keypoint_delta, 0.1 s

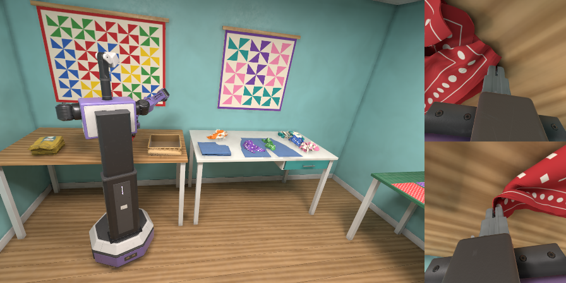R -692 784 1855, -12 98 13, -72 0 -69, 3. L -948 859 1797, 9 100 -4, -81 9 58, 1. Base. Camera 881, 4 39 92, 100 -9 0

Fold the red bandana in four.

R509497504492499506490498496 L498471491505499510496501513 B500500500
